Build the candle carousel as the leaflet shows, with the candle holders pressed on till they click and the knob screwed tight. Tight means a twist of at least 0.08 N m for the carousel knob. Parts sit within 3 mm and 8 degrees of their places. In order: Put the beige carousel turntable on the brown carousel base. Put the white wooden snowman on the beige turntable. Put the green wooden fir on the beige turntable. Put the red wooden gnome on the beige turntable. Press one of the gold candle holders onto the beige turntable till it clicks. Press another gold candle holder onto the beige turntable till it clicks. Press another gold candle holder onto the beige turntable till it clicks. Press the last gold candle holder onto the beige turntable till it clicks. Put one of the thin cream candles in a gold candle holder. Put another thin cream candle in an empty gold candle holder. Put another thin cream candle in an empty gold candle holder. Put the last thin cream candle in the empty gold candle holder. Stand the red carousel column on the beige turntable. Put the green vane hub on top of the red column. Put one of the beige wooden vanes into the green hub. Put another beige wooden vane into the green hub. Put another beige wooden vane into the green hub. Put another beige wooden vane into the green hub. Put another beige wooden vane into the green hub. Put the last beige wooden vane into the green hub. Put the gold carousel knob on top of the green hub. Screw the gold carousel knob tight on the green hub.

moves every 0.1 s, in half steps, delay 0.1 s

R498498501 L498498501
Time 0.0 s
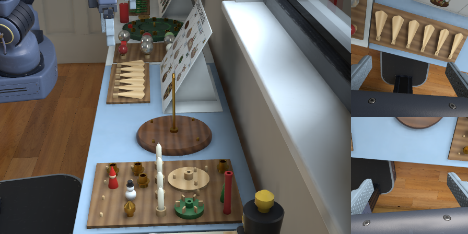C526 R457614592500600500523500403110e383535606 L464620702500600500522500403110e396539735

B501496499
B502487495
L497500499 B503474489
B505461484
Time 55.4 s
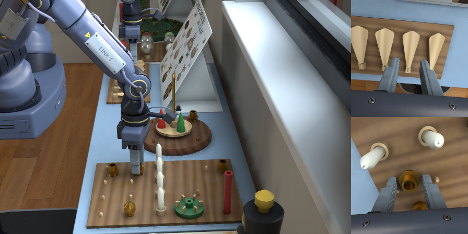C526 R478682537500600500484500401038e433561522 L467660672500600500505500400030e421540688

hold
hold
hold
R498496501
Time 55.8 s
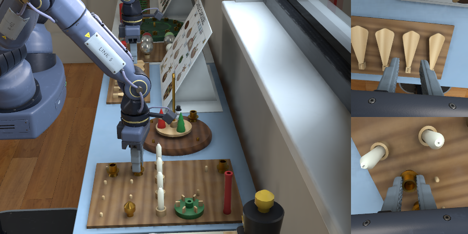C526 R478683537500600500484500401020e433561522 L467660672500600500505500400030e421540688

R498484501
R500470500
R500466500
R498472501
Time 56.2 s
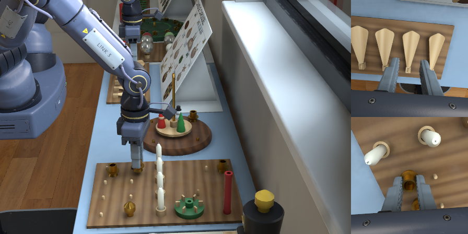C526 R478678537500600500484500401020e430559522 L467660672500600500505500400030e421540688

hold
R498494501
hold
hold
R499482506
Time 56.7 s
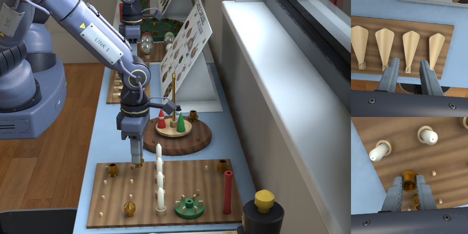C526 R478676537500600500484500401020e429558522 L467660672500600500505500400030e421540688

R500464512500498500500
R503442531500496500500
R509432548500494500500e481474519
R522436564500494500500e497484521
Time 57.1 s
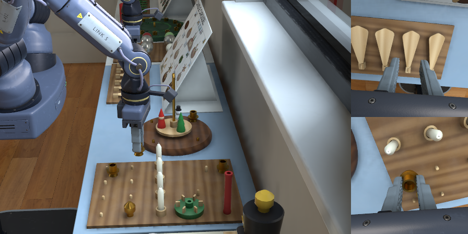C526 R479666543500600500486500401020e425553526 L467660672500600500505500400030e421540688

R539452572500494500500e520498520
R561478577500494500500
R580500577500494500500
R590520571500496500500
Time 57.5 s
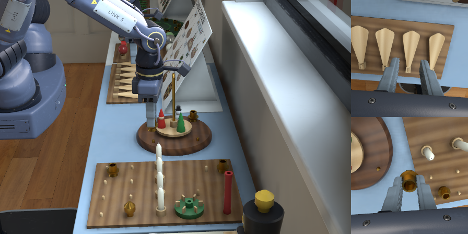C526 R491660558500600500491500400020e434556530 L467660672500600500505500400030e421540688

R593532564499496498500
R590538559499496498500
R583540552501496497500
R567542543501496497500
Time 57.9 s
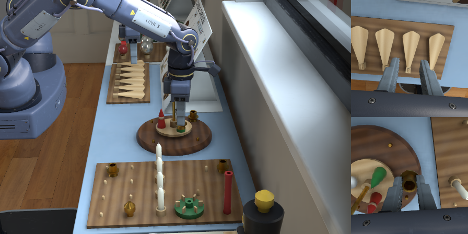C526 R510668571499600500493500400020e452568538 L467661672500600500505500400030e421540688

R547540529e546552523
R527532516
R513524509
R502512503
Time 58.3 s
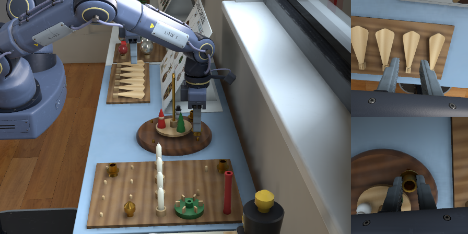C526 R517675575500600500494500400020e459576542 L467661672500600500505500400030e421540688

hold
hold
R499500498
R499504498
R499512498
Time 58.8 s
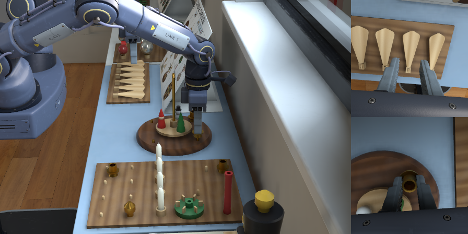C526 R517676575500600500494500400020e459576542 L467660672500600500505500400030e421540688

R497518499
R497522499
R499522498
R499520498
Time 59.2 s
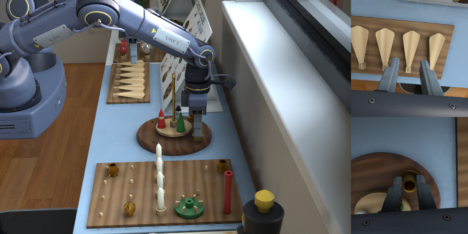C526 R517679575501600500494500400020e460578542 L467660672500600500505500400030e421540688

hold
hold
R497502499
R497496499
R497494499
